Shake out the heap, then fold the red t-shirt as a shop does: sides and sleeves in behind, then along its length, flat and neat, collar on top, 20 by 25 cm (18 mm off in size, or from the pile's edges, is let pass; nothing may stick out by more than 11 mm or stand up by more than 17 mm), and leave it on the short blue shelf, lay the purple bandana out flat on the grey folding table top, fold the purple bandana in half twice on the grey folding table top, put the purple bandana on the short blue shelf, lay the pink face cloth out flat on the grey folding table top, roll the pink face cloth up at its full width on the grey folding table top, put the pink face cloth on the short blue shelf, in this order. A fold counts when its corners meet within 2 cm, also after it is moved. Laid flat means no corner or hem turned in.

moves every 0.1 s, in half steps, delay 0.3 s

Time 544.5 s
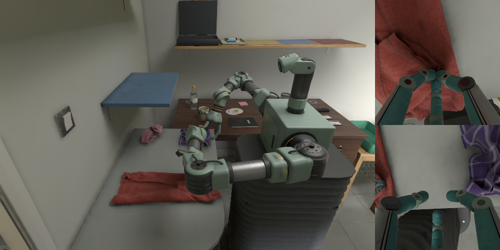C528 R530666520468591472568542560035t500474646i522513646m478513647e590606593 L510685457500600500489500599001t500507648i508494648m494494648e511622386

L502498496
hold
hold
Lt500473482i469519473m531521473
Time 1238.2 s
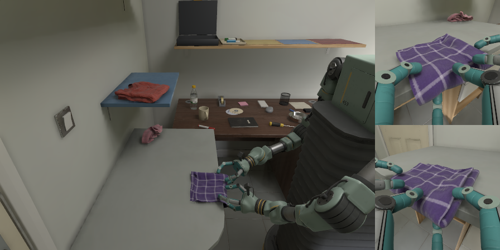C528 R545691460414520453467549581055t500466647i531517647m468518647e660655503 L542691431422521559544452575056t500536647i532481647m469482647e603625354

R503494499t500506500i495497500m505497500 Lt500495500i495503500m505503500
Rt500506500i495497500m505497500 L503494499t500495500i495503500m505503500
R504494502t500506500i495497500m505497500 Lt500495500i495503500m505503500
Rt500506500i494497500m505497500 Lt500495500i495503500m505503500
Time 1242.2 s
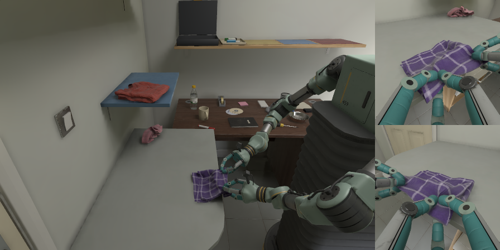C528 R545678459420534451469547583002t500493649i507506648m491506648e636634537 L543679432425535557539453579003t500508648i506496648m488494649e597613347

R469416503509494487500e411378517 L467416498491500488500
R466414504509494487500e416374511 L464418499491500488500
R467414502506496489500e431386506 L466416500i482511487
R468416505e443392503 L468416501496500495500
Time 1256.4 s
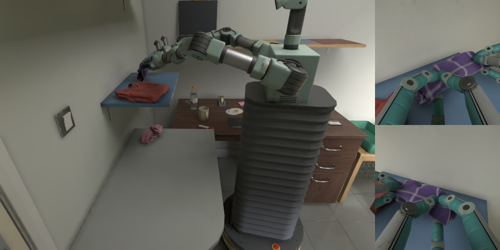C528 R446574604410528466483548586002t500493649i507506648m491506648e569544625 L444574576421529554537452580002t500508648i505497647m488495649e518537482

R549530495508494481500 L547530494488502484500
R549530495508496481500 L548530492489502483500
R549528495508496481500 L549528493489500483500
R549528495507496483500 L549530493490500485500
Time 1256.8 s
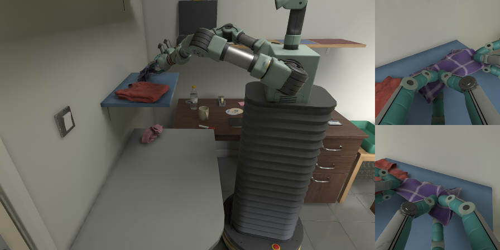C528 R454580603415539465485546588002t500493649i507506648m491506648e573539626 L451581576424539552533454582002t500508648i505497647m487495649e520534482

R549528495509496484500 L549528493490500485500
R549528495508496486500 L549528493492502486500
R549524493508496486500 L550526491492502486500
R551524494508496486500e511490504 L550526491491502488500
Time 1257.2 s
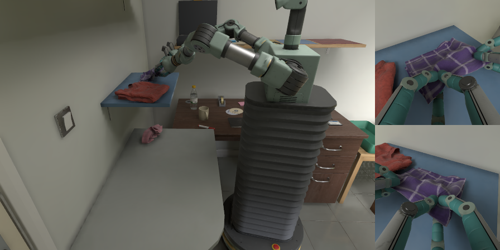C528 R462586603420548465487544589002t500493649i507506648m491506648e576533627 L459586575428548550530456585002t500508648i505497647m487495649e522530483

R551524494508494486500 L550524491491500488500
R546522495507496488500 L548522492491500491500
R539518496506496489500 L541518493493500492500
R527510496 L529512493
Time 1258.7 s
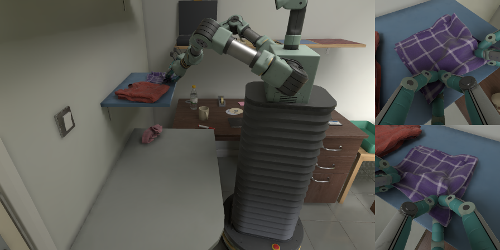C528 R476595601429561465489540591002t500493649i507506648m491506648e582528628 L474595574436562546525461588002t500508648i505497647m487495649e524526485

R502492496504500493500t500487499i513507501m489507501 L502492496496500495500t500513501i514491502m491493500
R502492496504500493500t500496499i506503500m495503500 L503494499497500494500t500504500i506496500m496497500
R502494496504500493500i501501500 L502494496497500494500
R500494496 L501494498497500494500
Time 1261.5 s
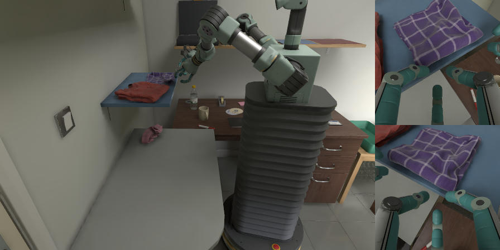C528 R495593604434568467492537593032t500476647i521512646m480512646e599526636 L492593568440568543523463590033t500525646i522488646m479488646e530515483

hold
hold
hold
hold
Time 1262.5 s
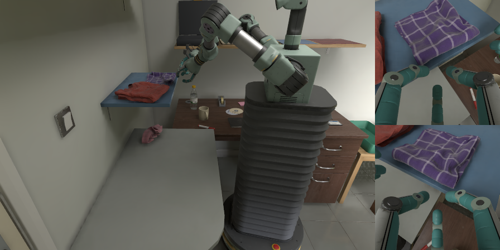C528 R498592605434567467492538592032t500476647i521512646m480512646e602526638 L495592567440567543523463590033t500525646i522488646m479488646e531513482

R497484494502498501500e494514506
R490468490e493518508
R481448485502496501500e488518505
R471436477500496500500e476516498
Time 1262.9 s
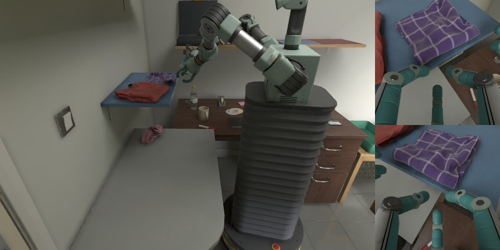C528 R498592605434567467492537592032t500476647i521512646m480512646e602526638 L495592567440567543523463590033t500525646i522488646m479488646e531513482

R458440468500494500500e459518491
R446452461500494500500e441524486
R436472454502494501500
R431488451502494501500
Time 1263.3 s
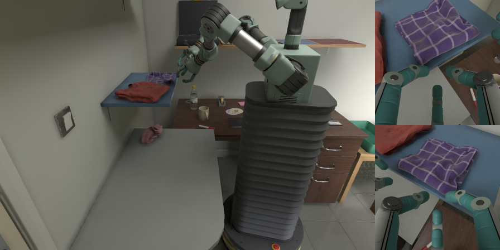C528 R495585603434567466490537592032t500476647i521512646m480512646e601528638 L495592567440567543523463590033t500525646i522488646m479488646e531513482

R429498446500494500500
R429502446500494500500
R432502445500494500500
R432502445
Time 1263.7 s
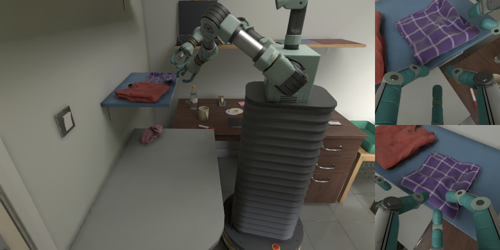C528 R485580596435567464487536592032t500476647i521512646m480512646e591530635 L495592567440567543523463590033t500525646i522488646m479488646e531513482

R432502445500496500500
R431506447502496501500
R431510447
R434516446
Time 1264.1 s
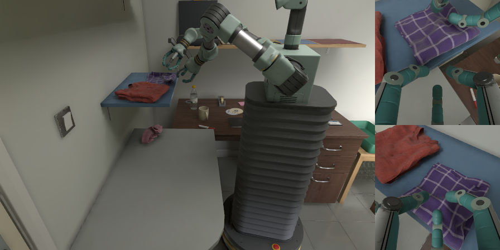C528 R473581588437568462484537592032t500476647i521512646m480512646e578532628 L494592567440567543523463590033t500525646i522488646m479488646e531513482

R436522447500500500500
R441528450
R451528457
R461522467
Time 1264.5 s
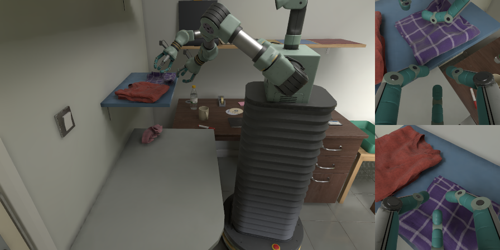C528 R459583578438568461482536592032t500476647i521512646m480512646e566535619 L494592567440567543523463590033t500525646i522488646m479488646e531513482

R479512480
R492504489
hold
hold
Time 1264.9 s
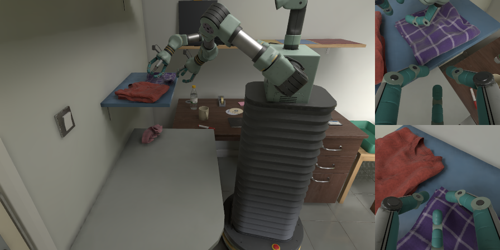C528 R451588572438568461482536591032t500476647i521512646m480512646e557541610 L494592566440567543523463590033t500525646i522488646m479488646e531513482

hold
hold
R487504486
R472510476
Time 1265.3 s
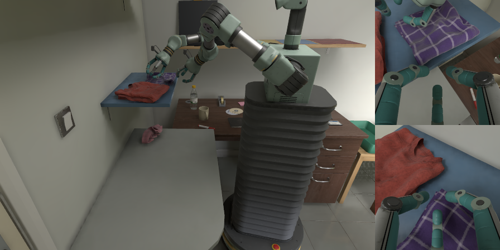C528 R449588571438568461482536591032t500476647i521512646m480512646e555541609 L495592567440567543523463590033t500525646i522488646m479488646e531513482

R463516468
R466516470
R479516480
R492512489
R504508497
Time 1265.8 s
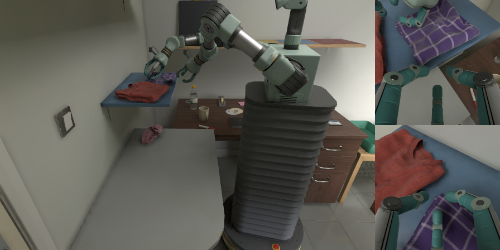C528 R446590569438568461482536591032t500476647i521512646m480512646e552544604 L495592567440567543523463590033t500525646i522488646m479488646e531513482

R507502499
R509500500
R509500500
R510500499
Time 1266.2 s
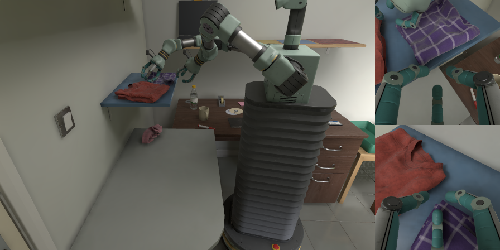C528 R442593567438568461482536591032t500476647i521512646m480512646e549547600 L494592566440567543523463590033t500525646i522488646m479488646e531513482

R509500500
R509500500
R511500501
R510502499
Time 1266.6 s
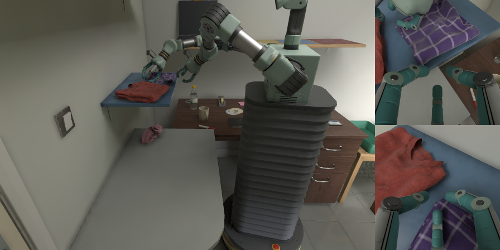C528 R443594567438568461482536591032t500476647i521512646m480512646e550547601 L495592567440567543523463590033t500525646i522488646m479488646e531513482

hold
R506500497
hold
hold
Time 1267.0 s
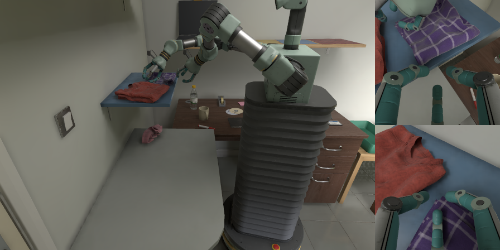C528 R444594568438568461482536591032t500476647i521512646m480512646e550547603 L495592567440567543523463590033t500525646i522488646m479488646e531513482

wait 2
R504498497
R504500497
hold
R505502496
hold
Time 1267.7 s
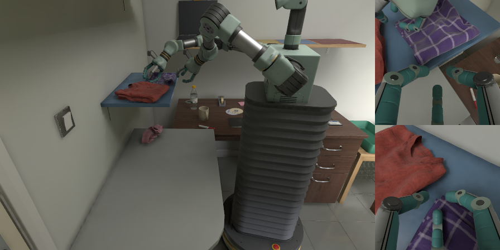C528 R444595568438568461482536591032t500476647i521512646m480512646e551547603 L495592566440567543523463590033t500525646i522488646m479488646e531513482

Rm499501501
R504500497m498501501
hold
Rm497501501
hold
R503502495m497502501
Rm496502501
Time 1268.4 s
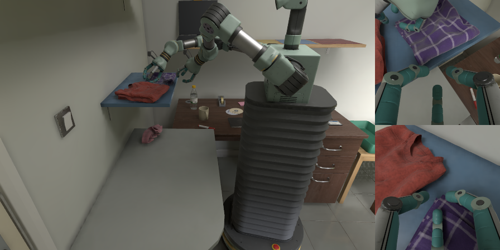C528 R444595568438568461482536591031t500476647i521512646m480511646e551547603 L495592566440567543523463590033t500525646i522488646m479488646e531513482

R505500496
hold
hold
R502500496m495502501
hold
Rm495503502
Rm495503502
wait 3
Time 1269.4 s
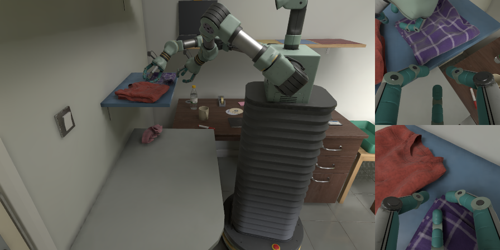C528 R444595568438568461482536592032t500476647i521512646m479512647e550547603 L495592566440567543523463590033t500525646i522488646m479488646e531513482

R504500497
R502500496
R500500496m495503501
R498500495
R497500494
R495502493m496502500
R494502490m497502500 L502498496
R495502493
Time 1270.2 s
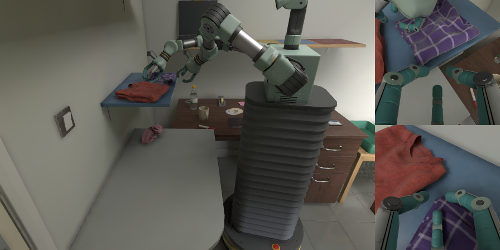C528 R444595568438568461482536592033t500476647i521512646m478512647e550548603 L495592566440567543523463590033t500525646i522488646m479488646e531513482

R495502493
Rm498502501
R501502494
hold
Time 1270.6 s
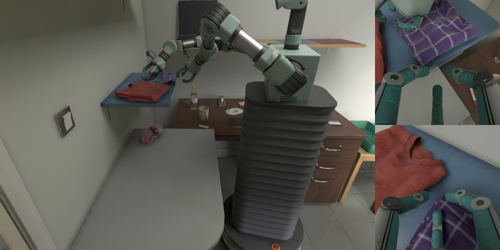C528 R443595567438568461482536592033t500476647i521512646m478513646e549548601 L495592566440567543523463590033t500525646i522488646m479488646e531513482

Rm498501501
Rm498501501
hold
Rm498501501
hold
hold
R503498495
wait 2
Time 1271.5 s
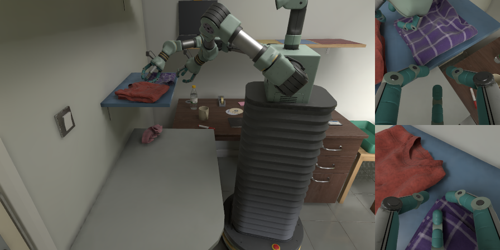C528 R442595567438568461482536592033t500476647i521512646m479512647e549549600 L495592566440567543523463590033t500525646i522488646m479488646e531513482

R502498496
Rm499501500
hold
hold
R505496496m499501500
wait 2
Rm499500500
R502496496
R500496496
R498496495
R499496493
R499498493
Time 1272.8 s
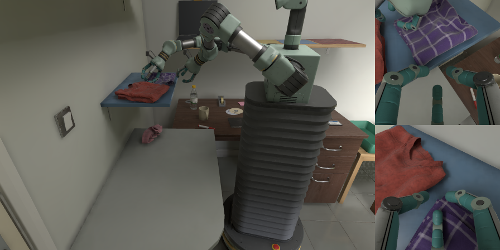C528 R442595567438568461482536591033t500476647i521512646m479513646e549548600 L495592566440567543523463590033t500525646i522488646m479488646e531513482

R498498495m500500501
hold
R500496496
hold
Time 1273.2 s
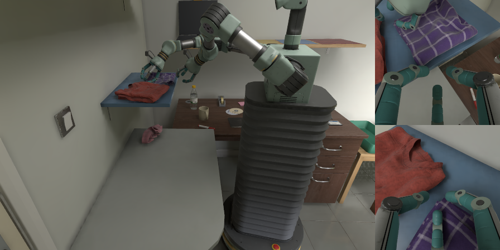C528 R441594566438568461482536591033t500476647i521512646m478513646e548549599 L495592566440567543523463590033t500525646i522488646m479488646e531513482

hold
Rm500499499
hold
hold
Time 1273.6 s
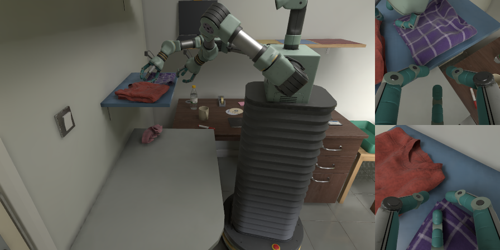C528 R440594566438568461482536591033t500476647i521512646m478512647e547549598 L495592566440567543523463590033t500525646i522488646m479488646e531513482

hold
Rm500501500
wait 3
R502496496
R499498497
R497498496
hold
R500496496
R500496496
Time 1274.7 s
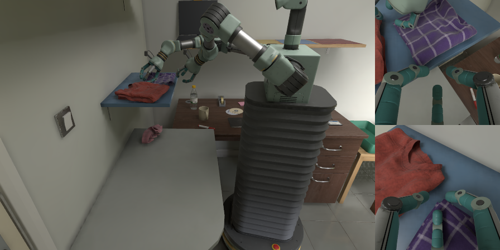C528 R440594566438568461482536591032t500476647i521512646m479512646e547550597 L495592566440567543523463590033t500525646i522488646m479488646e531513482

R500498496
R499498497
R499498497
R498498495
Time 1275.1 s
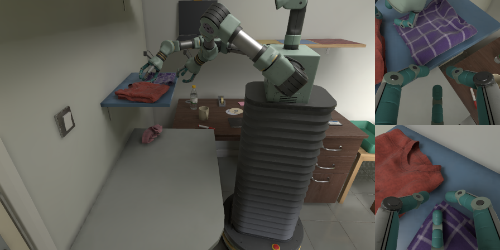C528 R439594566438568461482536591032t500476647i521512646m479512646e546550596 L495592566440567543523463590033t500525646i522488646m479488646e531513482

R500498496
hold
R504496497
hold
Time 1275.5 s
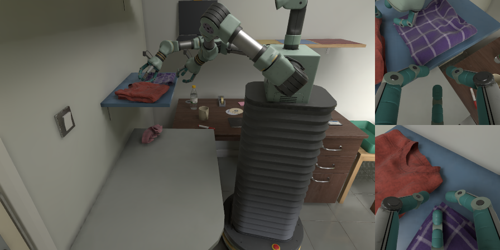C528 R438594566438568461482536591032t500476647i521512646m479512646e545551594 L495592566440567543523463590033t500525646i522488646m479488646e531513482

hold
hold
R506494497
R506488497
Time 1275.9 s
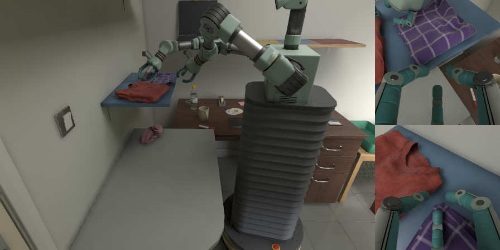C528 R437594566438568461482536591032t500476647i521512646m479512646e545552593 L495592566440567543523463590033t500525646i522488646m479488646e531513482

R506484497
R506480497
R510482499
R515484501
R521488507
R526490512
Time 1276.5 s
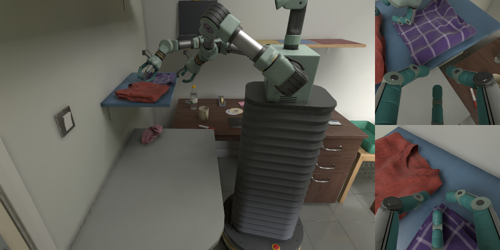C528 R437593566438568461482536591032t500476647i521512646m479512646e545551593 L495592566440567543523463590033t500525646i522488646m479488646e531513482

R526494510
R523496508
hold
hold
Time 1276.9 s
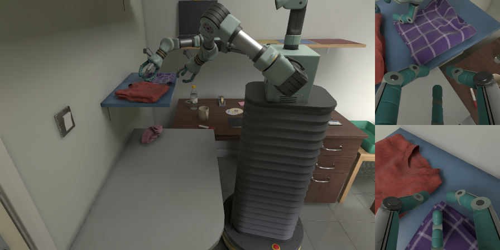C528 R439591567438568461482536591032t500476647i521512646m479512646e547549596 L495592566440567543523463590033t500525646i522488646m479488646e531513482

hold
hold
hold
R504494497500502500500t500496500i504503500m496502500
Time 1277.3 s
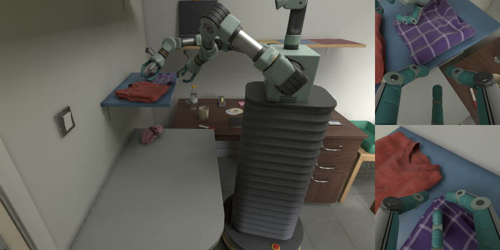C528 R441591569438568461482536591032t500476647i521512646m479512646e549547600 L495592566440567543523463590033t500525646i522488646m479488646e531513482

R501492498t500487500i511507500m489506500
R498488499499504502500t500480500i518510500m482510500
R496486500499506502500t500481500i517510500m483510500
R494486499499508502500
R493486501501508503500
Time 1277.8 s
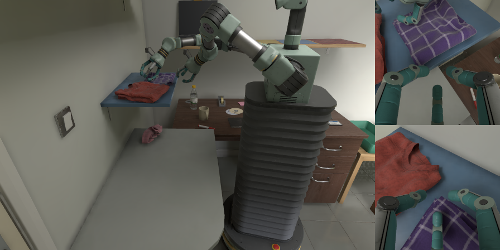C528 R441590569438568461483537591042t500471647i525514646m475514646e549547600 L495592566440567543523463590033t500525646i522488646m479488646e531513482

R493486501500508504500t500498500
R493486501498508504500
R491488500498508504500
R491490500499508502500
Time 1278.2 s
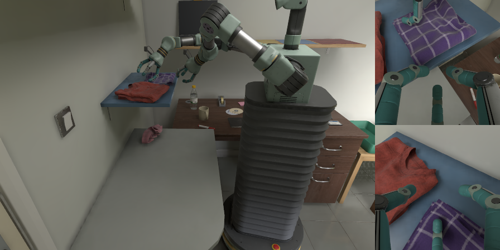C528 R439588569436567464486537592079t500452647i541524646m459524646e548546598 L495592566440567543523463590033t500525646i522488646m479488646e531513482

R489494499499508502500
R489496499498510504500
R488498500498510504500
R490496501500510504500
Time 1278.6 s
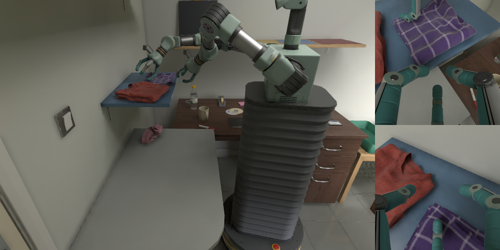C528 R437587570433566466490537592080t500452647i541524646m458524646e548546597 L495592566440567543523463590033t500525646i522488646m479488646e531513482

R490496501500510504500
R490496501500510504500
R488498500498510504500
R488498500498510504500
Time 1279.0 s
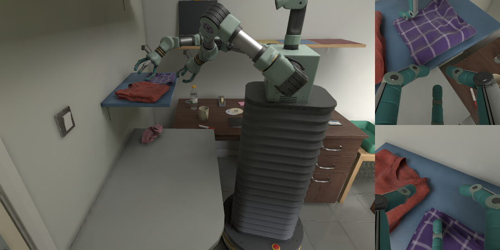C528 R434587571430564469494538592080t500452647i542524646m458524646e547547595 L495592566440567543523463590033t500525646i522488646m479488646e531513482

R491498500499508502500
R496498500499506502500
hold
R504498497
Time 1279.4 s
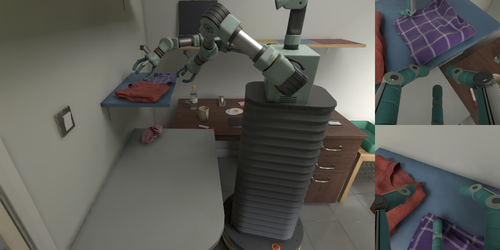C528 R431587571427562473499539592080t500452647i542524646m458524646e545548593 L495592566440567543523463590033t500525646i522488646m479488646e531513482

hold
hold
hold
hold
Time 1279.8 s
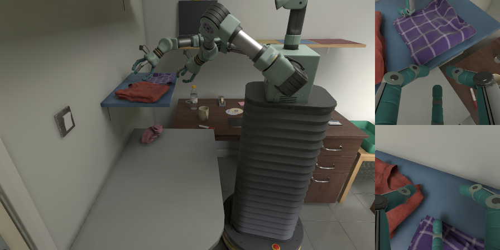C528 R430587572426562474500540592080t500452647i542524646m458524646e545548591 L495592566440567543523463590033t500525646i522488646m479488646e531513482

hold
hold
R509496496
hold
hold
R508498498
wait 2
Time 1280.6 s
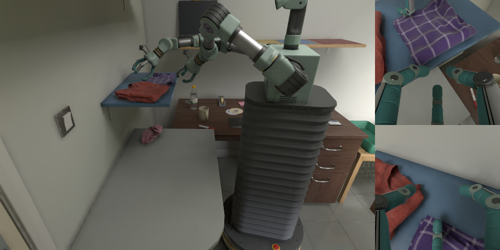C528 R430587572426562474501540592080t500452647i542524646m458524646e545548591 L495592566440567543523463590033t500525646i522488646m479488646e531513482

hold
R505504496
R505510496
R505516496
R506516497
R506512497
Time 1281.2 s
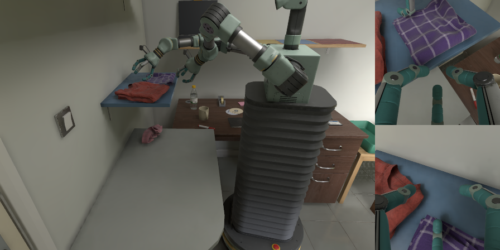C528 R430587572426562474500539592080t500452647i542524646m458524646e545548592 L495592566440567543523463590033t500525646i522488646m479488646e531513482

R506506497
R506502497
R506500497
R506502497
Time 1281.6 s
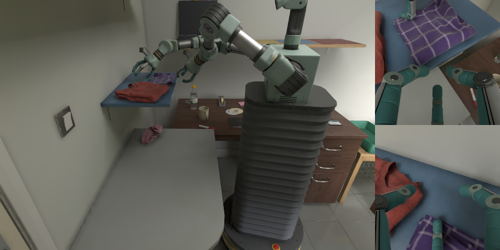C528 R430590572426562474500540592080t500452647i542524646m458524646e545550592 L495592566440567543523463590033t500525646i522488646m479488646e531513482

hold
Rm498501500
hold
R507500495
R508500493
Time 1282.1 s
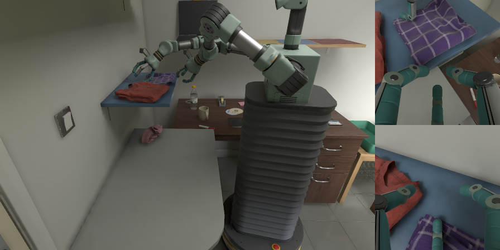C528 R430591572426562474501539592080t500452647i542524646m459524646e545551592 L495592566440567543523463590033t500525646i522488646m479488646e531513482

R509498491m497502501
R509498491m496502501
R510498490m495502501
R510500490
R511500488m494501500
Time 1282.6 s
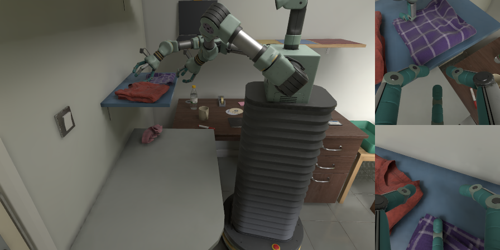C528 R430591571426562474501539592079t500452647i542524646m460524647e545550592 L495592566440567543523463590033t500525646i522488646m479488646e531513482

R510498490
R510498490
R509498491m494502500
Rm494502500
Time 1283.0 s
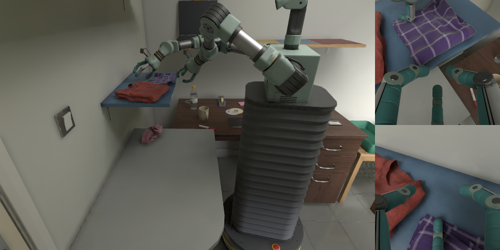C528 R431591570426562474500539592080t500452647i542524646m460524647e545549593 L495592566440567543523463590033t500525646i522488646m479488646e531513482

hold
hold
L502496488503504504500t500505500i504497500m496498500
L501494478506508506500t500510500i508494500m491495500
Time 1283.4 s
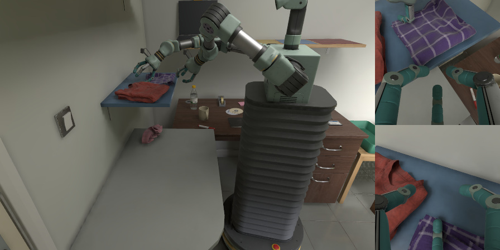C528 R432591569426562474500539592080t500452647i542524646m459524647e546548594 L495592566440567543523463590033t500525646i522488646m479488646e531513482

R505500496 L500492462509514509500
Rm494502500 L499490452512518511500
L497490446513522514500
L496490448513524514500
L496488452513524514500
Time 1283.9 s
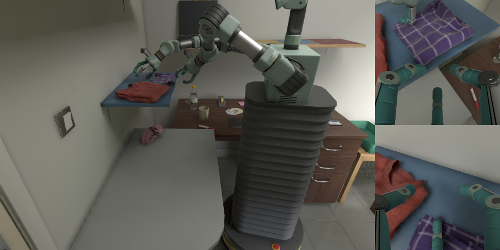C528 R432590570426562474500539592080t500452647i542524646m458524647e546548594 L495591564440564547528462588049t500533647i528484646m472484646e529513478

L496488457513524514500
L495488463516524513500
Rm495502499 L492490468516524513500
L488490473517522511500
